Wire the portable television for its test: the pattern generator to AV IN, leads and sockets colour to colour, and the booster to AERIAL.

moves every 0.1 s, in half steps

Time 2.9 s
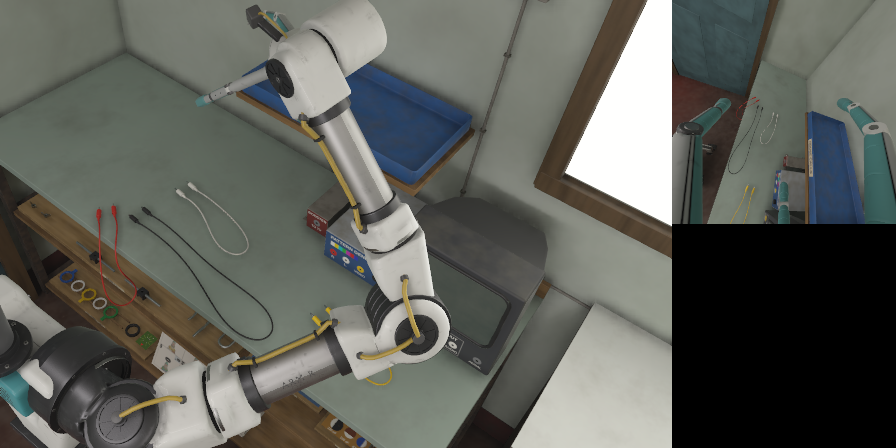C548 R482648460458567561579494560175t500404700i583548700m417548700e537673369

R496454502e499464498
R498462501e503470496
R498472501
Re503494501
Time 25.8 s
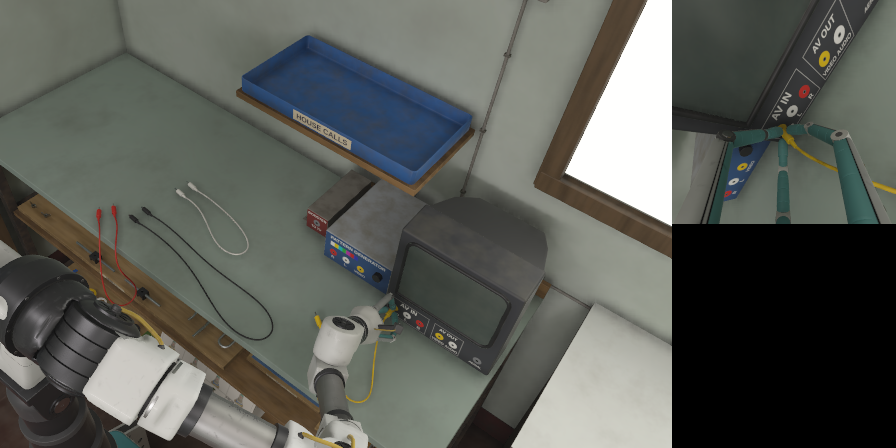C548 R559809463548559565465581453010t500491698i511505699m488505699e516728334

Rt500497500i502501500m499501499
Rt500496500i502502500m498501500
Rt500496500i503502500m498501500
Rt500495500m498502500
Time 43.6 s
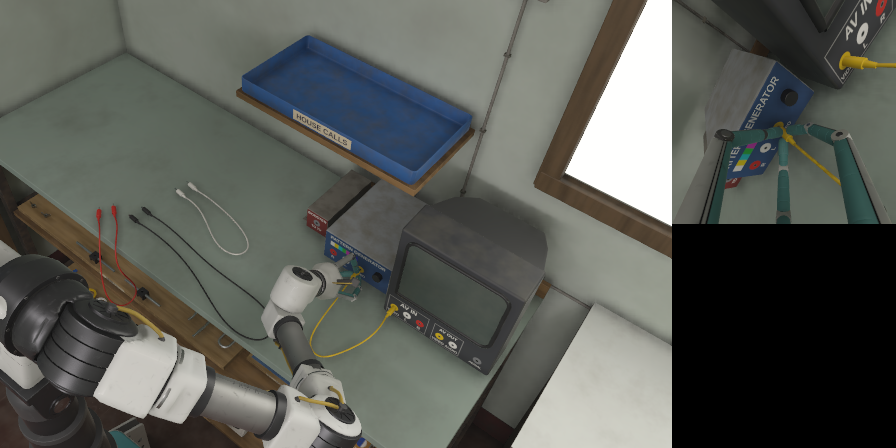C548 R538809489550561562463579451008t500491697i510505698m490505698e515742357

hold
R501496502
hold
hold
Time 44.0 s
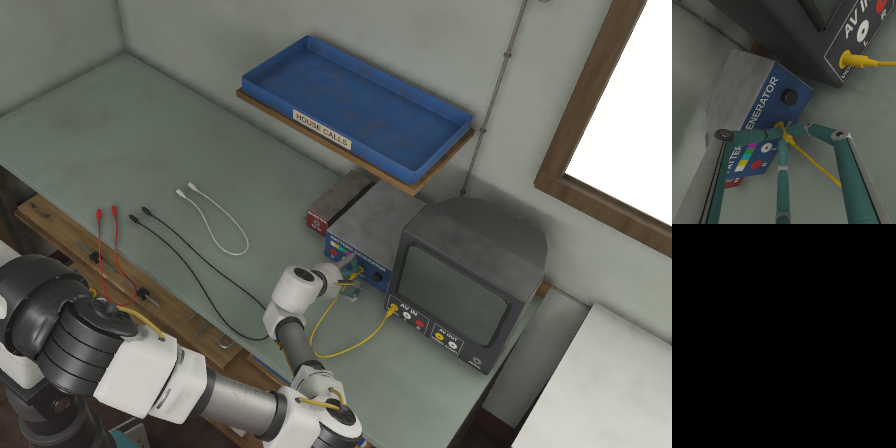C548 R538809489549561562463579452007t500492697i510505698m490504698e515742357

R497498504492500489500m508497497
R497498506482500475500
R493498508475500466500
R493498508476500467500m508498498
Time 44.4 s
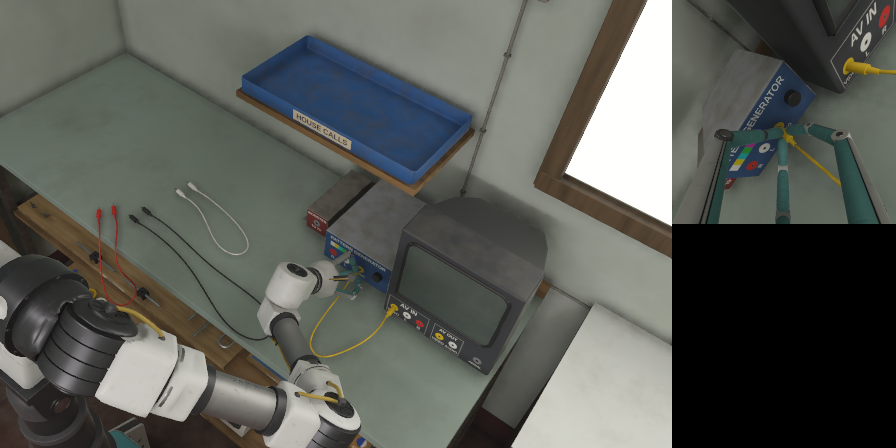C548 R538809489556560557472579445007t500493696i510505698m490504698e514744362

R497496504491500487500m508498498
R503496501510500510500
R507496496522500529500
R507496496526500532500
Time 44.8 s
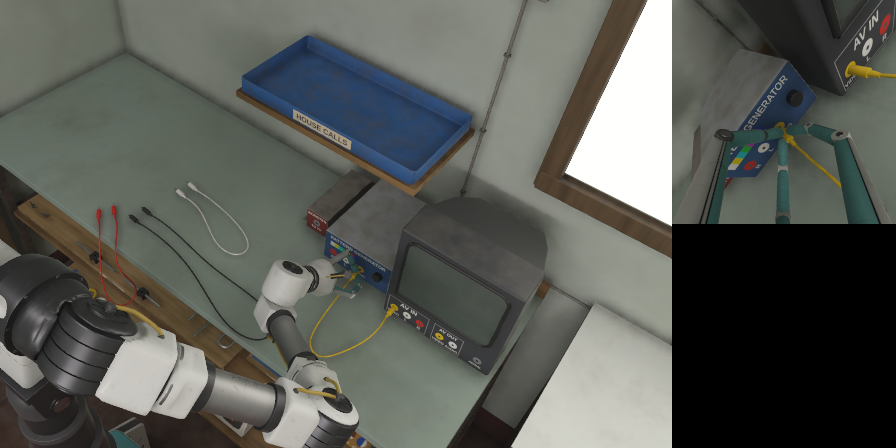C548 R538809489555560558471579446007t500493696i510505698m490504698e514744361

R505494497519500524500
hold
hold
hold
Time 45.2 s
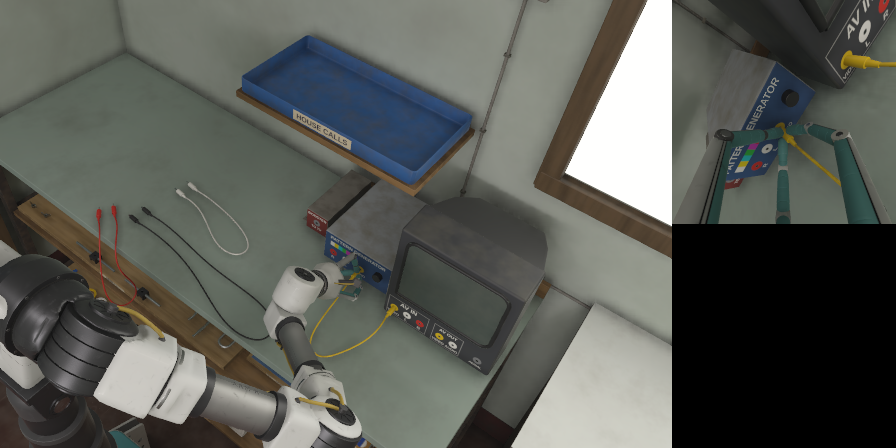C548 R538809489549560563463580452007t500493696i510504698m490504698e515742357

hold
R497498504492500489500
R494498506482500475500
R491498509475500466500
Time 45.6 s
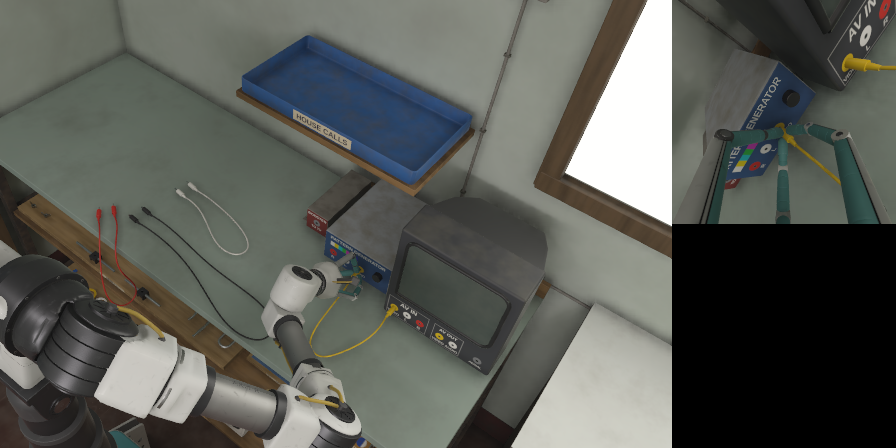C548 R538809489552560560468579449007t500493696i510504698m490504698e514743359

R493498508476500467500
R497496504491500487500
R503496501508500511500
R507496496522500529500
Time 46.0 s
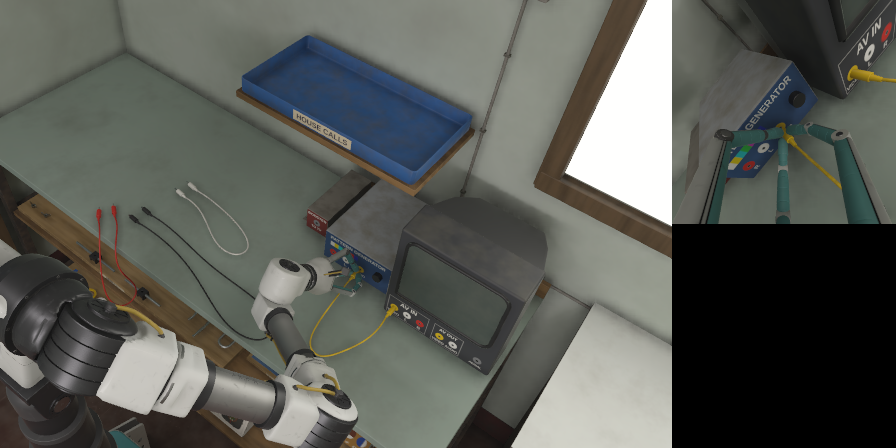C548 R538809490558559556475578443007t500493696i510504698m490504698e514744363

R507496496524500532500
R505496497519500524500
R502496499
hold
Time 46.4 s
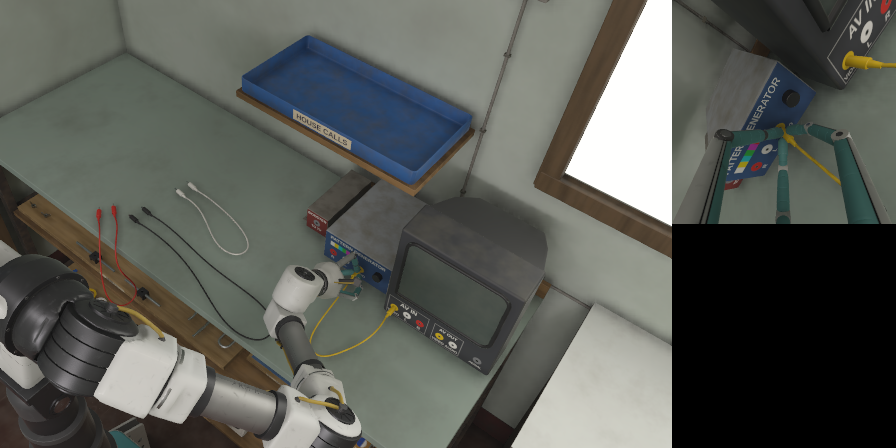C548 R538809490549561563463580452007t500493696i510504698m490504698e515743358

hold
hold
Ri493497498
Rt500498501i496499499m505499499
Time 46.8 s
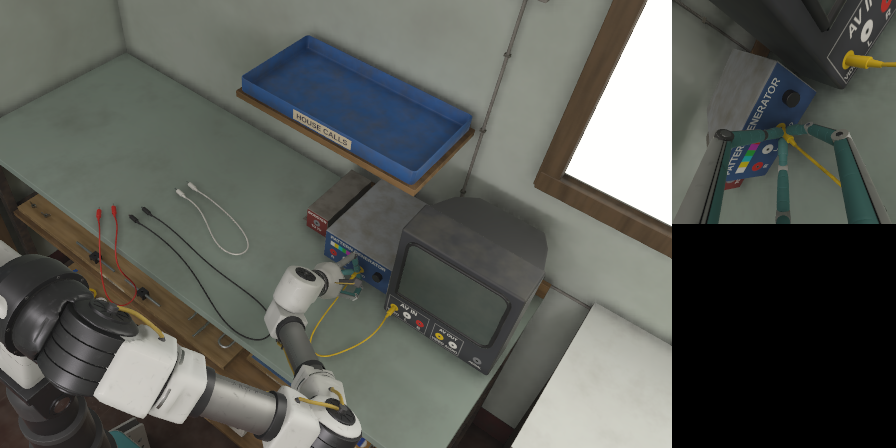C548 R538809490549560563463580452007t500493696i510504698m490504698e515743357

Rt500493502i501502500m499502500
Rt500490503i505505502m495505502
Rm495505501
Ri504503501m496503501
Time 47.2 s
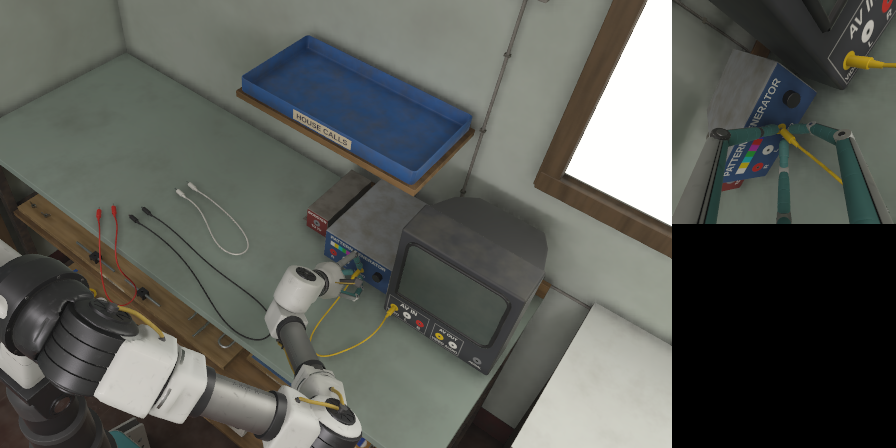C548 R539809490549560563463580452020t500483699i514508700m486508699e515743357

Ri501501500
hold
R496500497
R494504494505500497500
R490508490510500493500
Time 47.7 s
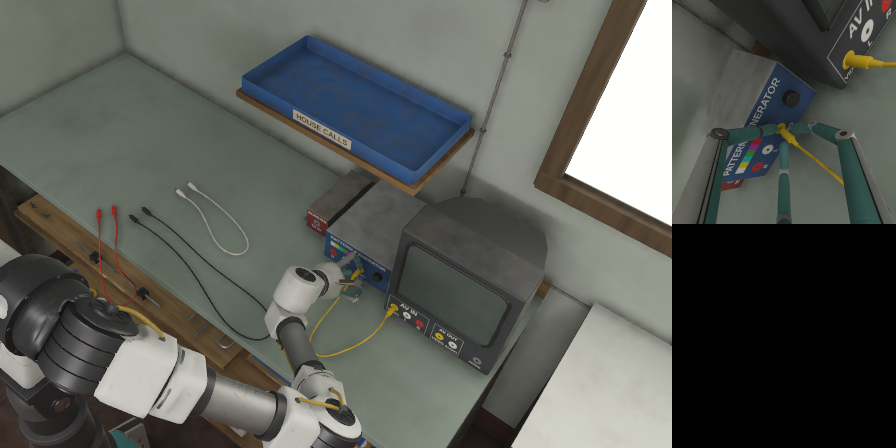C548 R539809490549560563464580453023t500483700i516509700m484509700e514743357

R487512484514500488500
R484512483518498486500
R484512483516498487500
R485512485515498490500
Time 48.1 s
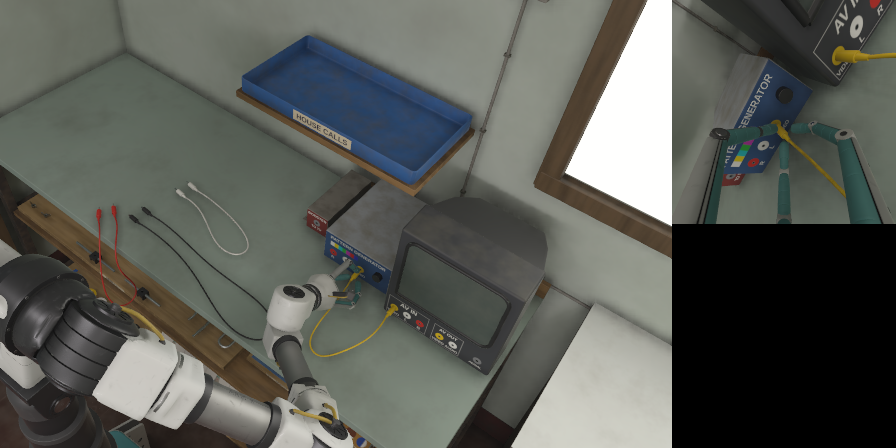C548 R537811487553550569470587460023t500483700i516509700m484509700e511747353

R490506490510500493500
hold
hold
Rt500503500i498498500m502498500
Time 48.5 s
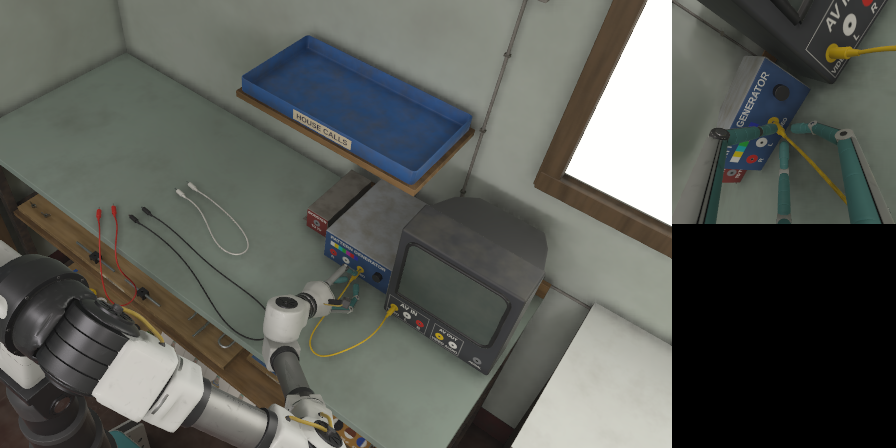C548 R536812486554545571472589464023t500482700i516509700m484509700e509749351

Rt500505500i496497500m504497500
Rt500501500i496497500m504497500
Ri495498500m505498500
Rt500505498i496498498m504498498
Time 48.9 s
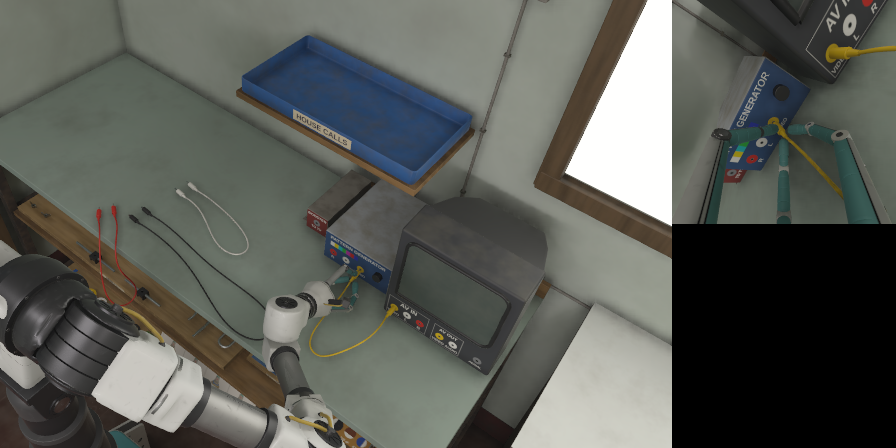C548 R536812486554545571472589464015t500483700i511506700m489506700e509749351

Rt500510497i493496497m507496497
hold
Rt500508498i495497498m505497498
Rt500508498i493496498m506496498
R498500501t500509497i492495497m508496497
R499498503t500511496i491494496m509495496
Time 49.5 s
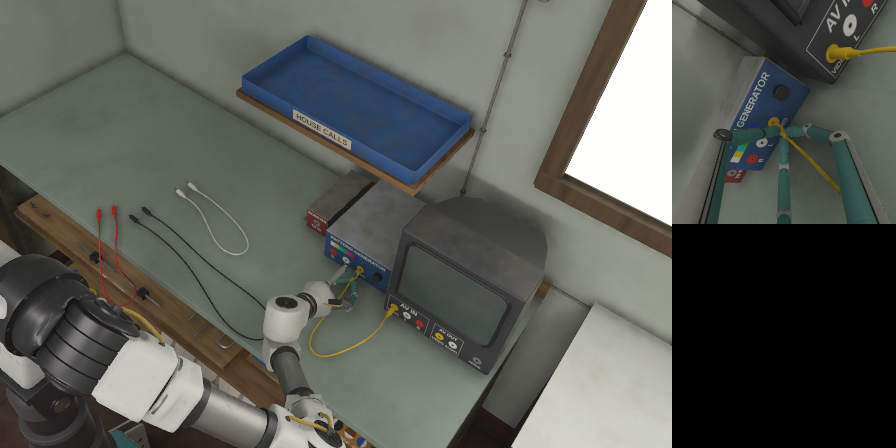C548 R536812486554545571473589464006t500488699i507505698m493504698e509749351

R500496504t500512496i489493495m510494495
R501492506t500512496i488493495m511493495
R505490509
R507490512
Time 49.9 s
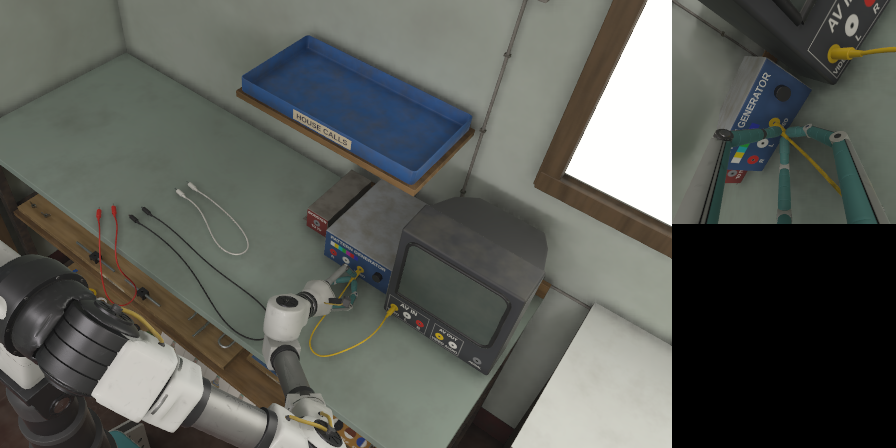C548 R536811487554546571472589464005t500490698i507506698m493505697e510749351

R510490515
R511490517
R514490518
R515488519
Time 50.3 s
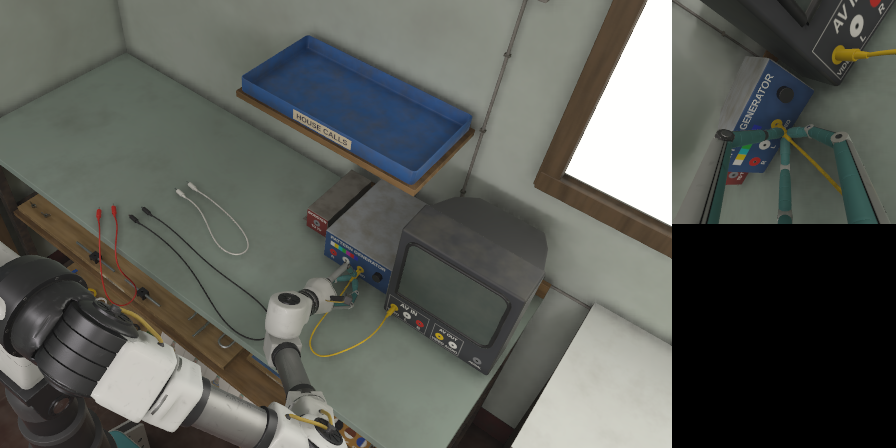C548 R537811488554546571472589463005t500494696i507508698m493507698e510749352

R515488519
R515488519
R514488518
R513488516
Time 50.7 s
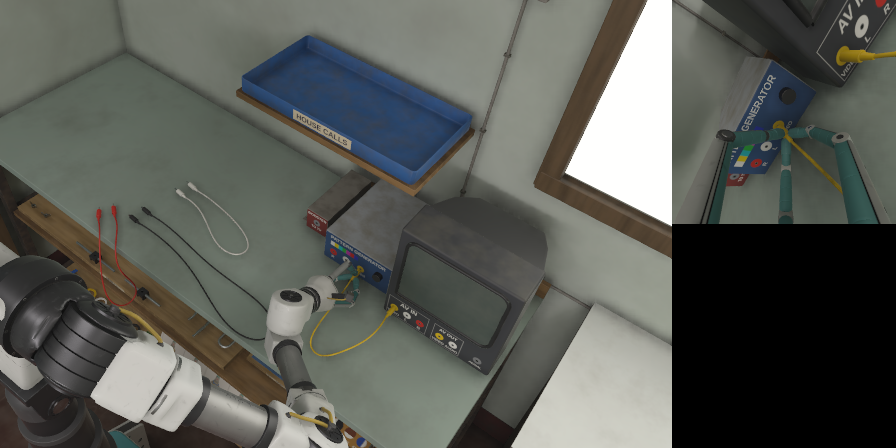C548 R537810488554546570472589463005t500495696i507509698m493508697e510749353

hold
R512488514
R511488512
hold
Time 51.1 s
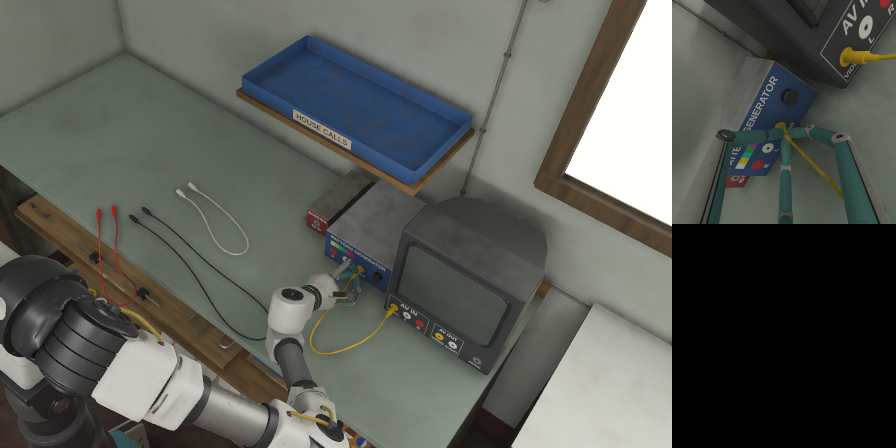C548 R538810489554546570472589463005t500494696i507509698m493507697e510748353

hold
hold
R503494505
R500496500
R496498497
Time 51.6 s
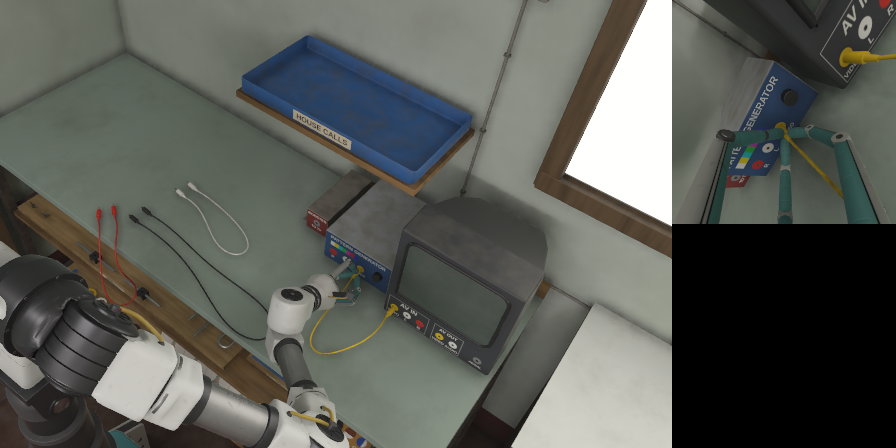C548 R538810489554546570472589463005t500494697i507508698m493507697e510749353

R495500496t500505498i491493496m509494497
Rt500503499i497498499m503499499
Rt500501500i500502500m500502500
R497498499t500500499i501502500m499502500
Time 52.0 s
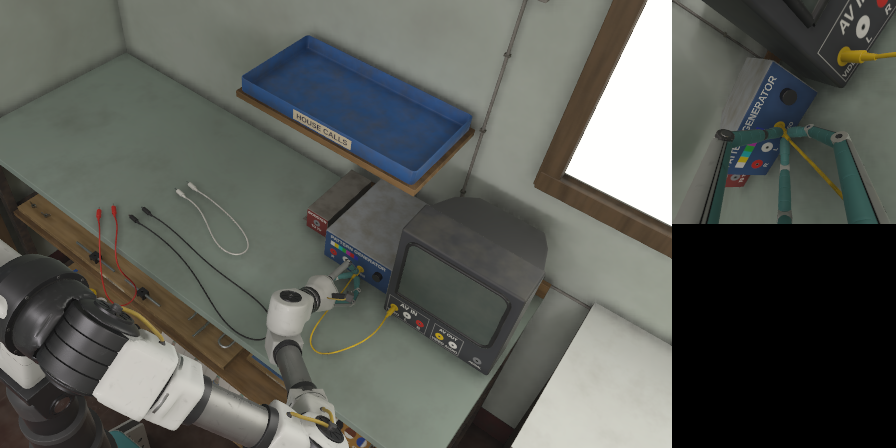C548 R538810489554546571472589464007t500492697i508508699m492507698e510749353

Rt500499500i502502500m499502500
Rt500499500i502502500m498502500
Rt500499500
Rm500500499
Rt500500499
hold
R498494501
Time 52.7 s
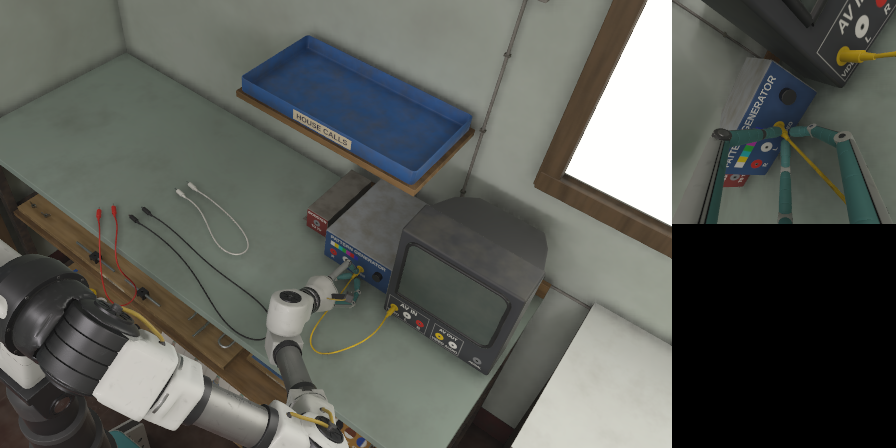C548 R538810489554546571472589464012t500490697i511510699m491508697e510749353

hold
Rt500499501i501500500m499500501
Rt500496502i502499501m497500502
Rt500495502i503499501m496500502
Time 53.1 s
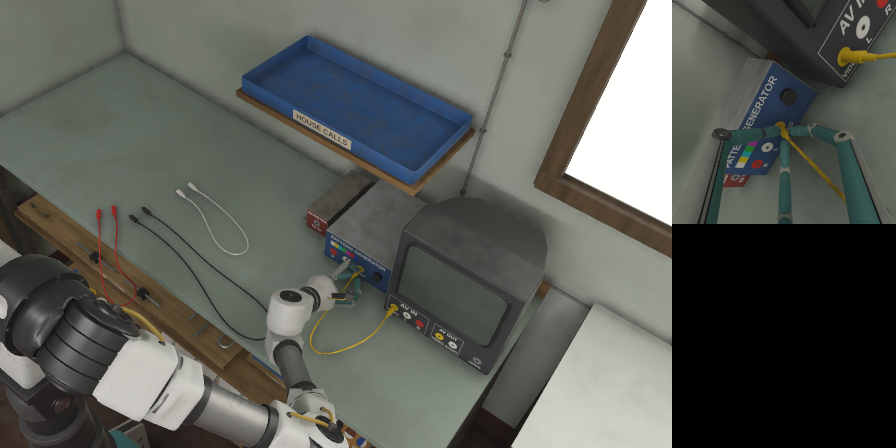C548 R538810489554546571472589464016t500487698i512510699m488508699e510749353

Rt500495501i503499500m497500501
R497494499t500497501i502499500m498500501
R494486497
R492474493t500499501m499500500
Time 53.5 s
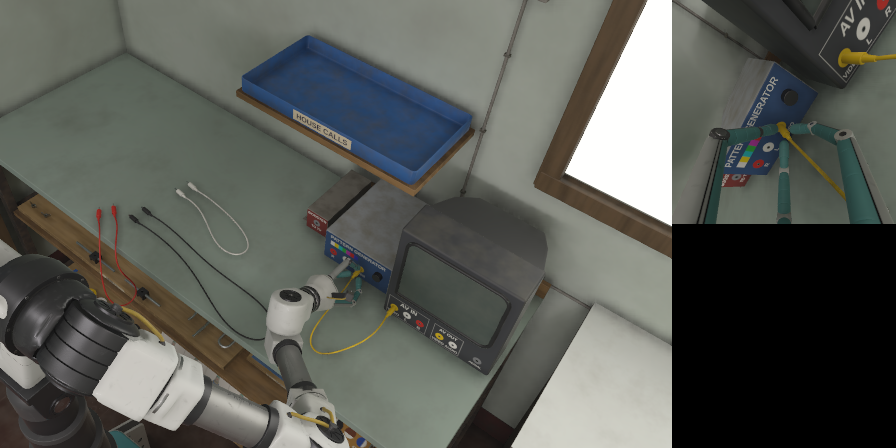C548 R537809488554546571472589464021t500483699i514509699m486509700e510749353

R488458486
R482444483502498499500
R467434486502492499500
R450434495504484498500
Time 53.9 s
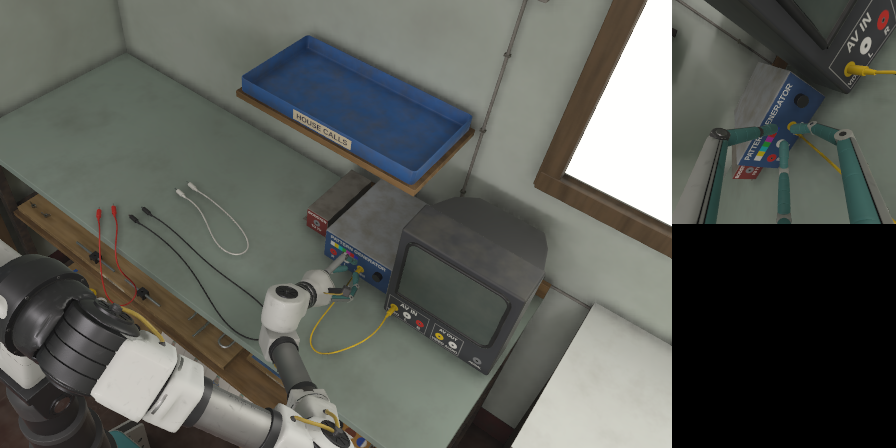C548 R534799486552545572474589464021t500483700i515509699m486508699e512745349

R432454518505474497500
R422480541506464494500
R419498557506458494500
R418504564507454496500
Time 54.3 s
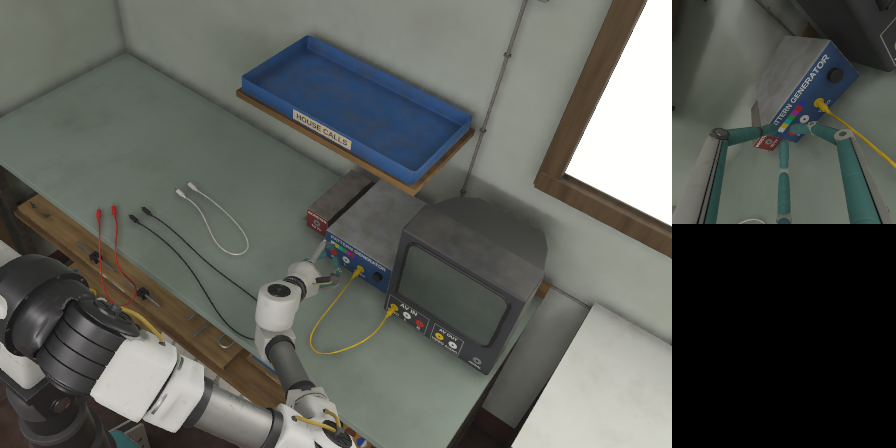C548 R520796494537541583484591462021t500483700i515509699m485508699e513743348

R417504565506454499500
R417504565504454500500
R417504565502454499500
R418504566502452499500
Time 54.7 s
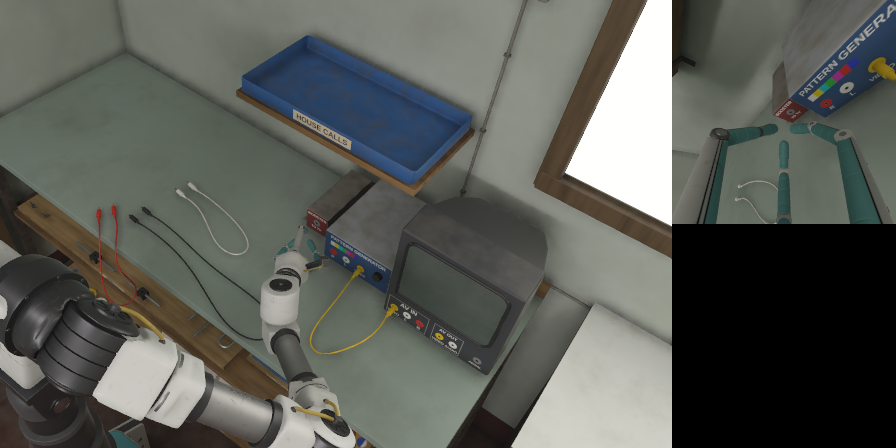C548 R504797506512539591495592462021t500483700i515509699m485508699e512746354

R416502567500452500500
R415504570498454501500
R412500574496454500500
R411500575493454499500
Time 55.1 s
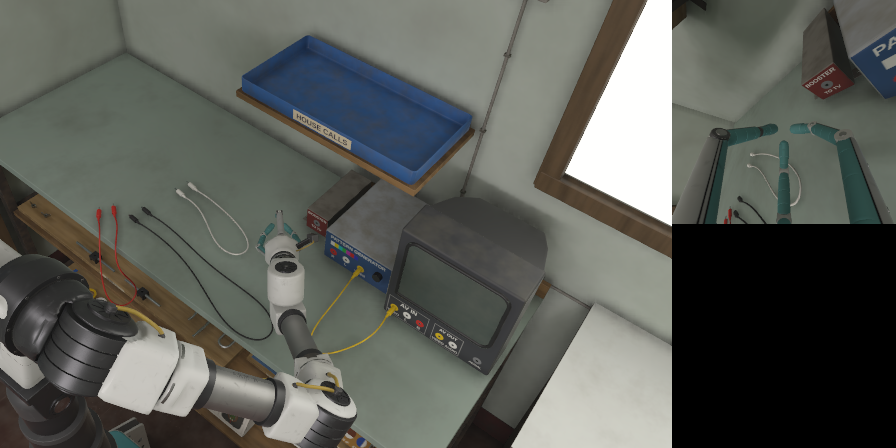C548 R487798519486540591506592461021t500483700i515509699m485508699e513745366

R408498578493454499500
R406500579490454498500
R404500583489456497500
R403500586487458493500
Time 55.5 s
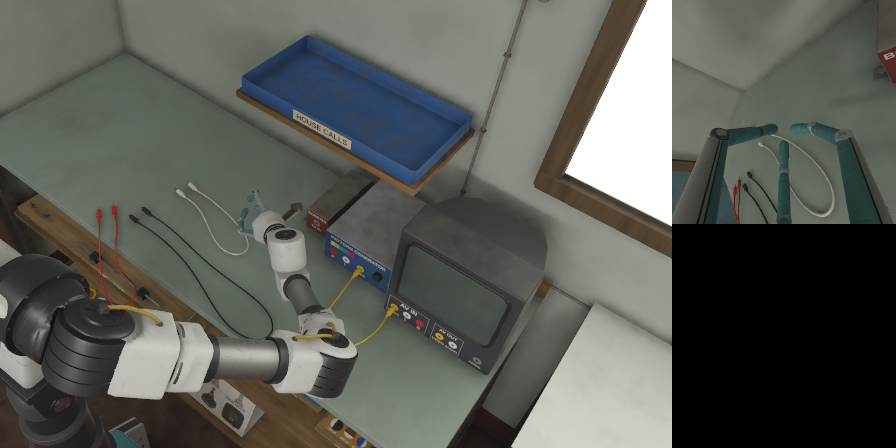C548 R469799533462545581519590460021t500483700i515509699m485508699e514739387

R401502587485460492500
R398506586484462491500
R398510586483466489500
R399514583483470484500
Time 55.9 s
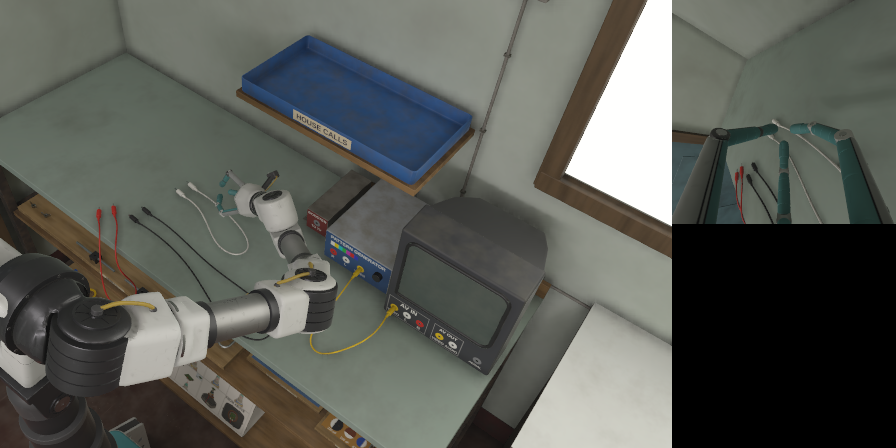C548 R450801547448554566533584457021t500483700i515509699m485508699e506731413

R408520574484476483500
R424526561485480485500
R452532537491488491500
R475530518495494496500
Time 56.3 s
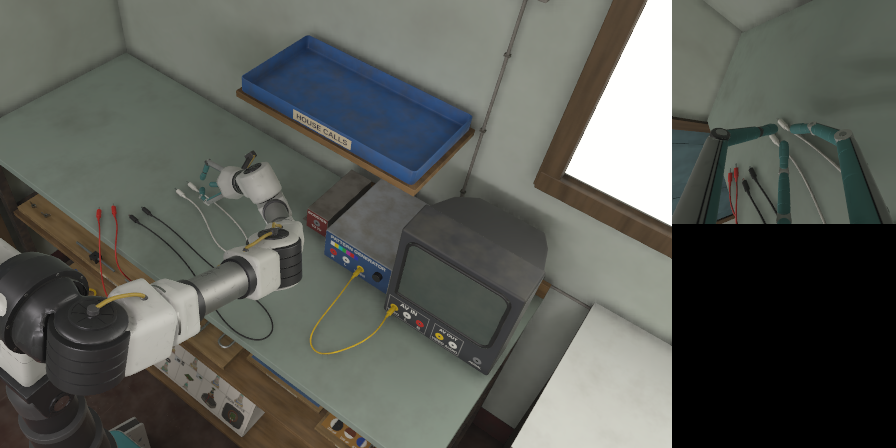C548 R438807557445563555544578455021t500483700i515509699m485508699e490728432

R492524502
R497512499
hold
hold
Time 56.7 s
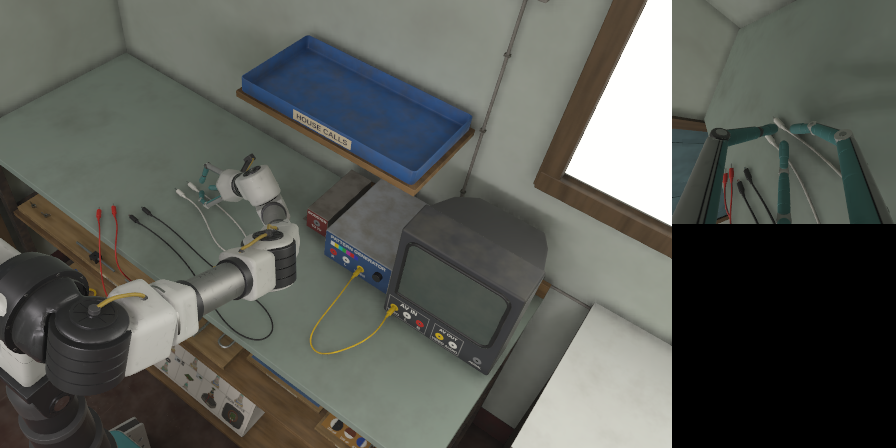C548 R438810557445563555544578455021t500483700i515509699m485508699e488730433

hold
R484502508
R468508521
R453514534500498500500
R446520540
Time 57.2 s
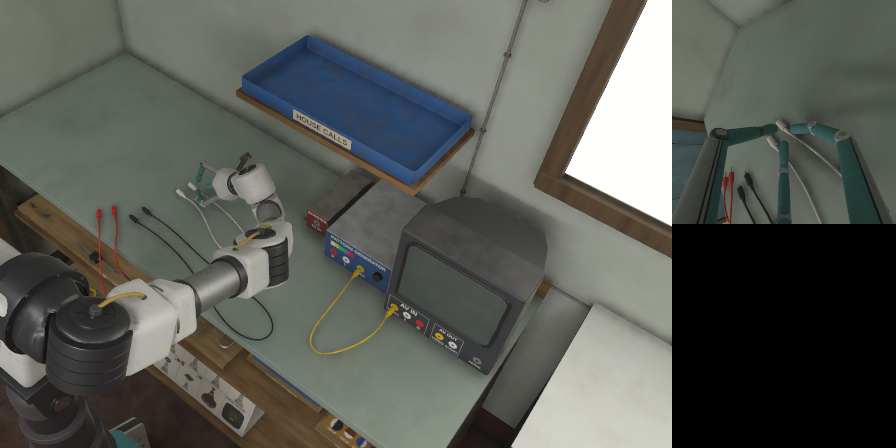C548 R434811560445563555544578455021t500483700i515509699m485508699e482732437

R457524534
R472528519
R487526509
R494522501
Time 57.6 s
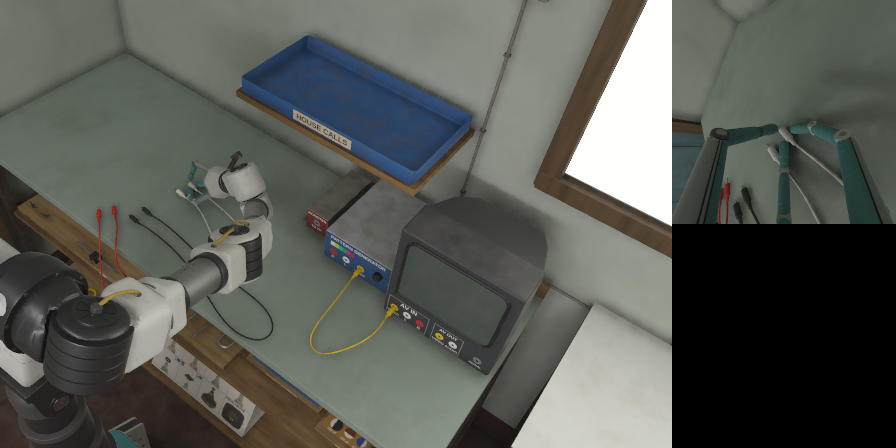C548 R428816565445563555544578456021t500483700i514508699m485508699e471737441

R497514499
Ri502503501m499503501
hold
R496506497t500503500i499503502m502504502
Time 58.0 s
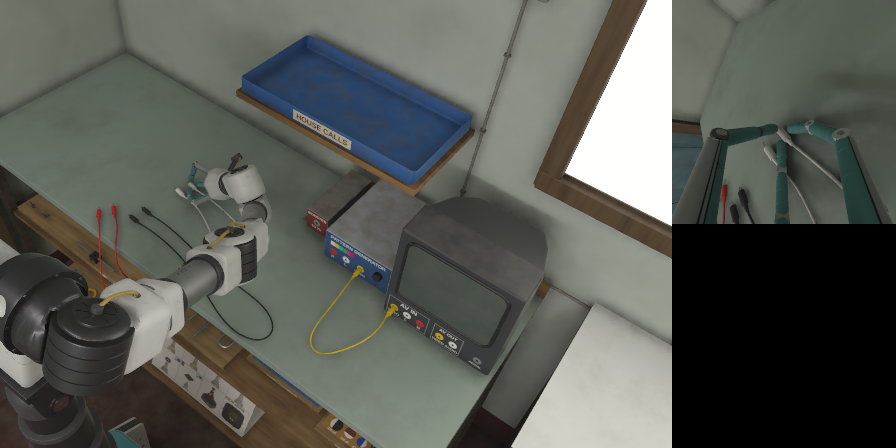C548 R428817565445563555544578456018t500483700i513504698m485504698e469738441

Rt500503499i499503500m502503500
Rt500507498i493499499m508500499
Rt500507498i491498498m509499498
hold
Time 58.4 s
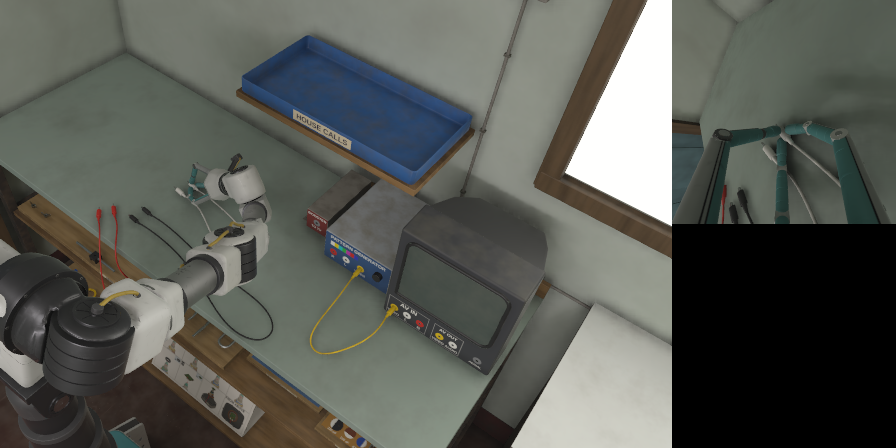C548 R428817565445563555544578456009t500489698i510502698m489502698e469738441

Rt500504499i493499498m508500498
R496502497t500504499i492499498
R496496497
R496488497
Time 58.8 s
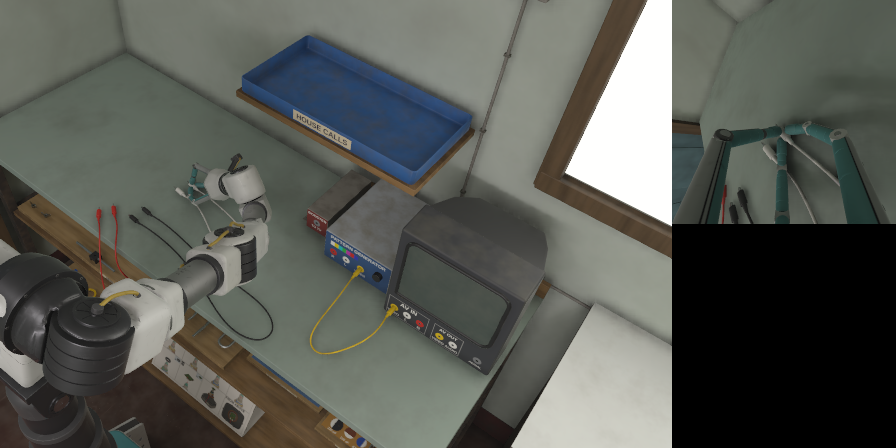C548 R428817565445563555544578456008t500490698i510502698m489503698e469738441

R496480497t500504499
R498472496m508498498
R500462496e534468500
R502454495e538462500
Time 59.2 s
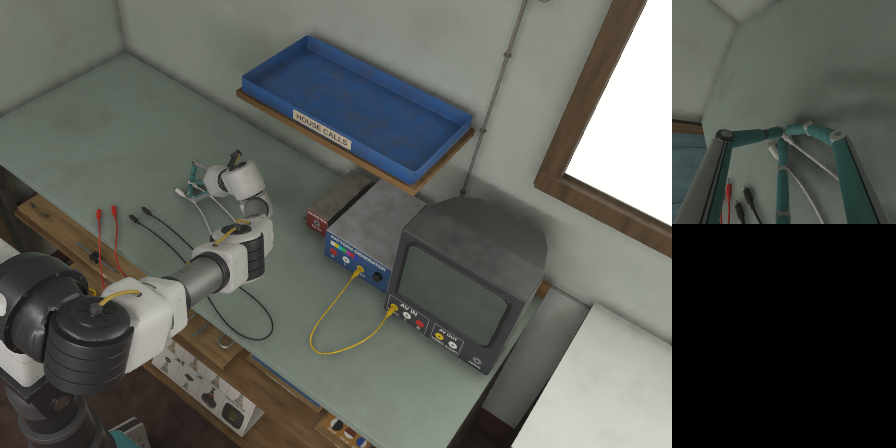C548 R428813565445563555545578456007t500492698i510503699m489504699e474735441

R502452495e533464498
R502458495
R498472496
hold
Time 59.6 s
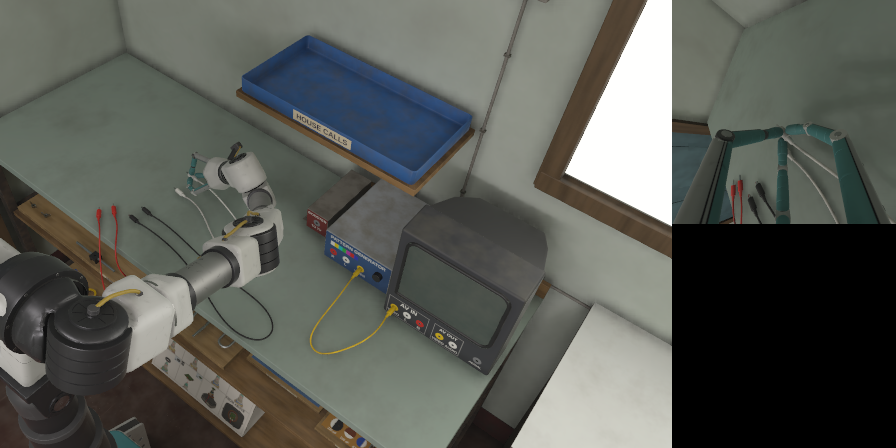C548 R429806564445563555545578456007t500492698i510503699m489504699e479729440

hold
hold
R499480498
R505464493500502500500
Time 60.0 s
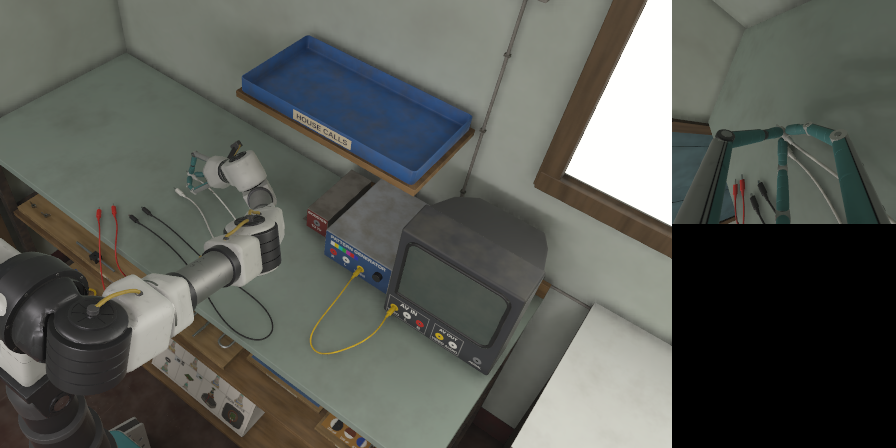C548 R429805564445563555544578456007t500492698i510503699m489504699e480728440

R527452474502508504500
R551454450502514508500
R578458429502522512500
R589462416503526514500
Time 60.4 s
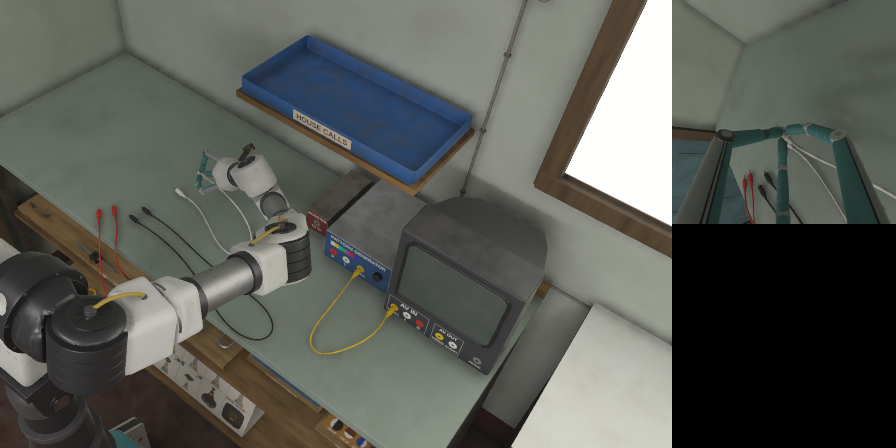C548 R439797556448560561536580452007t500492698i510503699m489504699e494722432

R595472411503528514500
R595480406503528514500
R595488406500528513500
R595492406499528512500
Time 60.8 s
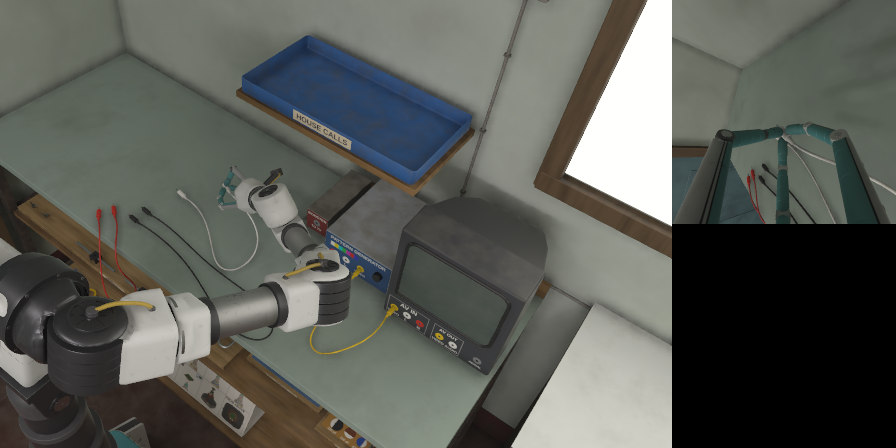C548 R457793540455555571520583448007t500492698i510503699m489504699e512721411

R595496406498530510500
R595500406498530508500
R594500405498530508500
R592502406498530508500
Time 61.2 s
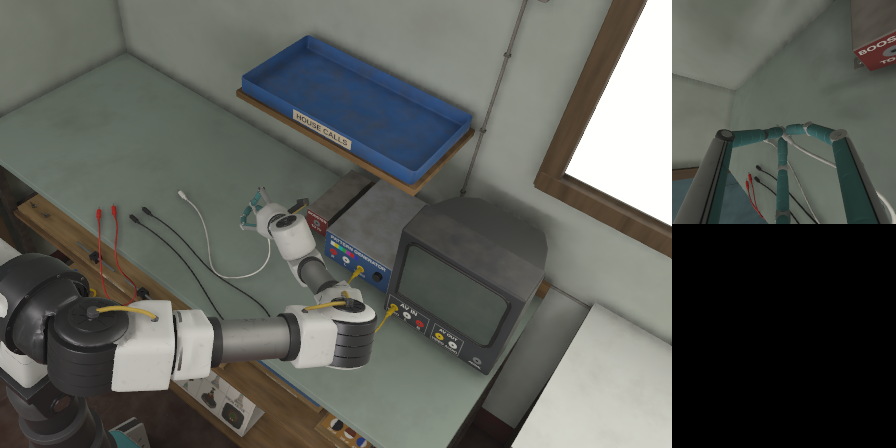C548 R475793524466554577506583445007t500492698i510503699m489504699e521720390

R593502407500530509500
R593500407500530509500
R595500406500530509500
R593498407500532509500
